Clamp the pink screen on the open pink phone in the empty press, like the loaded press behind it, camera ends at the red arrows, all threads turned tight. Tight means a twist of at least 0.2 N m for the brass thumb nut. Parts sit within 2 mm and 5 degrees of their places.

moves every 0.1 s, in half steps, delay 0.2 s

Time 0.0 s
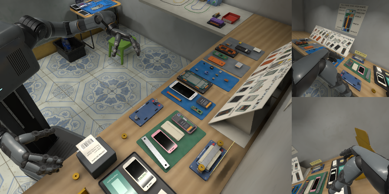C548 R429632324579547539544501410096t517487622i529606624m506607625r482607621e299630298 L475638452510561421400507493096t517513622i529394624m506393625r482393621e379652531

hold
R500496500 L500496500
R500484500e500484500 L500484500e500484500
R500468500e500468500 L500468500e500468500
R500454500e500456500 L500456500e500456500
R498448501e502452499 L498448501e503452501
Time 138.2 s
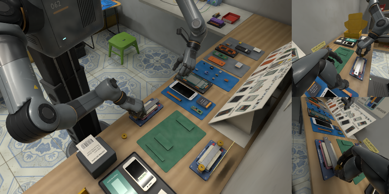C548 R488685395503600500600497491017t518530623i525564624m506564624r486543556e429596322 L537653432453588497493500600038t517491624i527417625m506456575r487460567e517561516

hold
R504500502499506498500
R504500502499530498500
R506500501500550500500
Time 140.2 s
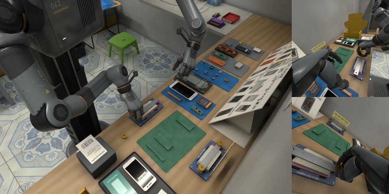C548 R488685395502600498555497416017t517530623i525564624m506564624r486543556e426617342 L537653432453588497493500600038t517491624i527417625m506456575r487460567e517561516

hold
Rt504524491i499489497m500490496
R503500498t501509498i500496499m500497499
Rt500499500i500501500m500501500
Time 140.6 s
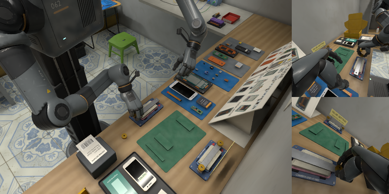C548 R488685395502600497553497415017t517530623i525564624m506564624r486543556e426618344 L537653432453588497493500600038t517491624i527417625m506456575r487460567e517561516

Rt500499500i500501500m500501500
Rt500499500i500502500m500502500
Rt500499500i500503500m500503500
Rt500496499i501505500m500505500r500499502
Rt501496499m500503500r500499505
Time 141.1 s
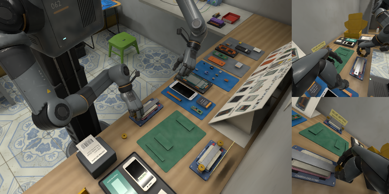C548 R489685395502600497553497415022t516526624i525565624m506566624r486543556e426618344 L537653432453588497493500600038t517491624i527417625m506456575r487460567e517561516

Rm500502500r500499505
Rt500499500r500499505
Rr500499505
Rr500499504
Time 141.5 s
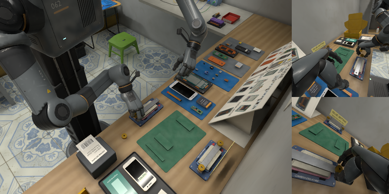C548 R489685395502600497553497415031t517523623i526570624m506570624r487542560e426618344 L537653432453588497493500600038t517491624i527417625m506456575r487460567e517561516

R499500503r500499503
hold
R500500500500494500500e506494491
R500500500500462500500e507472461
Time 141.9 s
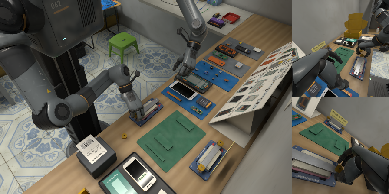C548 R489685395502600497553497415031t517522623i526570624m506570624r487540566e426618344 L537653432453588497493500600038t517491624i527417625m506456575r487460567e517561516

R500498500502426499500
R497498499502410499500e508430422
R496500498502406499500
R497500499502404499500e508418434
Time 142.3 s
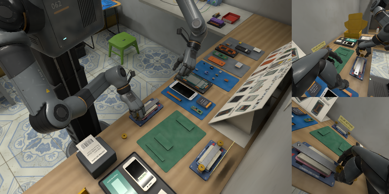C548 R489685395503600498579496439031t517522623i526570624m506570624r487540566e428609332 L537653432453588496493500600038t517491624i527417625m506456575r487460567e517561516

R497500499500404500500
R499500498500406500500e514420457
R499500498503412501500
R498500497503442501500
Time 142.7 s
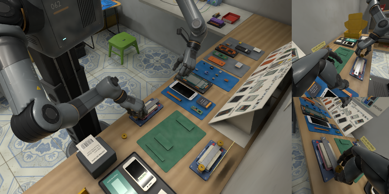C548 R488686395504600499600496504031t516522623i526570624m506570624r487540566e430593321 L537653432453588497493500600038t517491624i527417625m506456575r487460567e517561516

hold
hold
hold
R498500501t500502500i500498500m500498500
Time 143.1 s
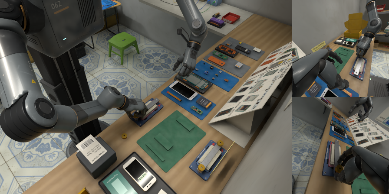C548 R488686395504600501593496537031t516522623i526570624m506570624r487540566e431587319 L537653432453588497493500600038t517491624i527417625m506456575r487460567e517561516

R498500501t500507500i499493500m500493500
Rt500511500i499489500m500489500
Rt500510500i499490500m500491500
Rt500499500i500501500m500499500
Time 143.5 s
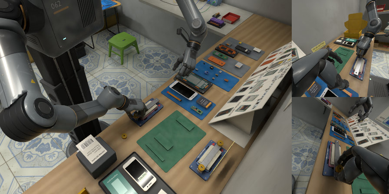C548 R488686395504600502593496537026t517525623i525568624m506568624r487540566e431587319 L537653432453588497493500600038t517491624i527417625m506456575r487460567e517561516

Rt502513496i500495498m500494497r500500499
Rt504528489i499488495m500487493r500500497
Rt505537484i499482493m500482491
Rm500482491r500500497
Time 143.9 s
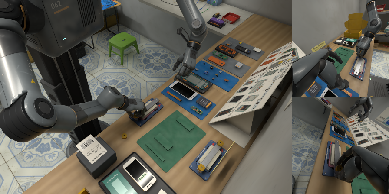C548 R488686395504600502593496537019t517528623i525563624m506564625r487540566e431587319 L537653432453588497493500600038t517491624i527417625m506456575r487460567e517561516

Ri499482493m500480491r500500497
Rt503529489i499485495m500483493r500500497
Rt502525491i499488496m500485494r500500497
R501500497500504500500r500500497
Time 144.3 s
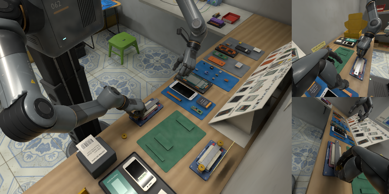C548 R488686395504600502593496537016t517530623i525561624m506564625r487540562e431588319 L537653432453588497493500600038t517491624i527417625m506456575r487460567e517561516

R502500499500526500500e499514506
R502500499500546500500t502527490i499487496m500485493r500501498
R500500500498536501500t502526490i499488496
Rr500501499
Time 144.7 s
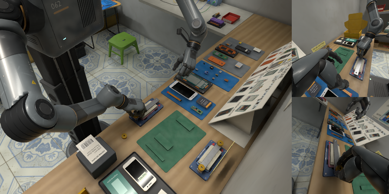C548 R488686395504600501597496525017t517529623i525561624m506564625r487540558e431589319 L537653432453588497493500600038t517491624i527417625m506456575r487460567e517561516

R499500498500502500500r500501499
hold
Rt503527490m500484493r500501499
R501500497500506500500t504532486i499485494m500482491
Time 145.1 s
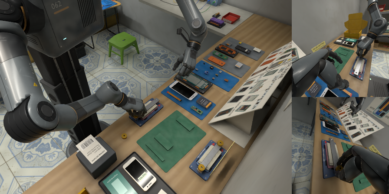C548 R488686395504600501599496514017t516529623i525561624m506564625r487542557e430592321 L537653432453588497493500600038t517491624i527417625m506456575r487460567e517561516

R501500497500528500500t505536484i499483493m500480490r500501500
R501500497500546500500e495536521
R499500498500536500500t504533486i499485494m500481491
R499500498t504534485
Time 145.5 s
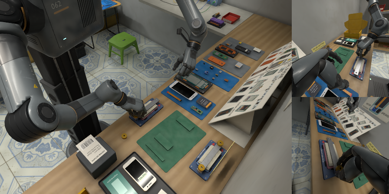C548 R488686395504600501600496501016t516530623i525561624m506564625r486543556e429594321 L537653432453588496493500600038t517491624i527417625m506456575r487460567e517561516

Rt504530488i499486495m500482492
Rt505534485i499485494m500481491
R499500498500506500500t505536484i499484494m500480490
R499500498498528501500
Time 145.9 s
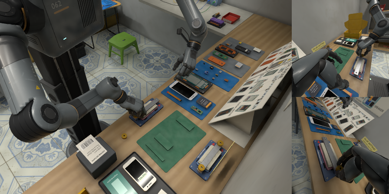C548 R488686395504600500599496490017t516529623i525561624m506564625r486543556e429598324 L537653432453588496493500600038t517491624i527417625m506456575r487460567e517561516

R501500497498546501500e498538528
R499500498500536500500t505533486i499485494m500481491
Rt505534485
R498500497t505531488i499487495m500482492
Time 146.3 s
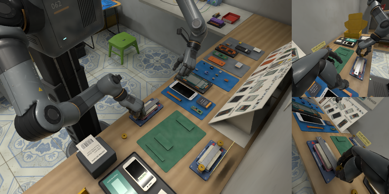C548 R488686395503600499595497469016t516529623i525561624m506564625r486543556e428602327 L537653432453588497493500600038t517491624i527417625m506456575r487460567e517561516

Rt505534485i499485494m500480490
R498500497500504500500t506536484i499484494
R499500498500528500500
R499500498500548500500e498538536
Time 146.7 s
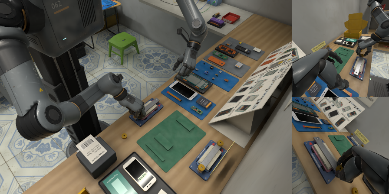C548 R488686395503600499594496466016t516529623i525561624m506564625r486543556e428604328 L537653432453588497493500600038t517491624i527417625m506456575r487460567e517561516

R498500497498536501500
R496500498498514501500
R496500498
hold
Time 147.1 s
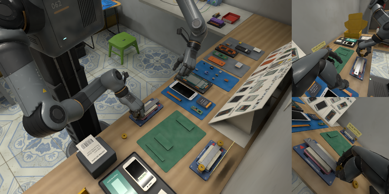C548 R489686395503600498583497444016t516530623i525561624m506564625r486543556e427609333 L537653432453588496493500600038t517491624i527417625m506456575r487460567e517561516

Rt506537482i499483493m500479489
R497502499
R500502500500500500500t506538482i499482493m500478489
R500502500500506500500
